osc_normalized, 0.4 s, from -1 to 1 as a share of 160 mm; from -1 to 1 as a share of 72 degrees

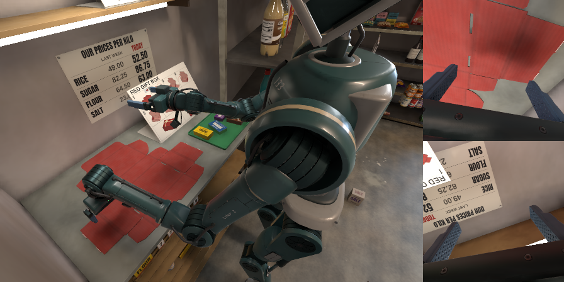R 583 55 351, 100 6 -6, -6 100 7, 110. L 566 349 82, 34 -4 -94, 11 99 0, 110. Base. Camera 51 514 698, 37 -65 -66, -89 -46 -5

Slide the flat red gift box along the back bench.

[-0.014, -0.244, -0.928, -0.020, 0.476, -0.108, -1.00, 0.000, 0.000, 0.000, 0.000, 0.000, 0.000, -1.00, 0.000, 0.000, 0.000]
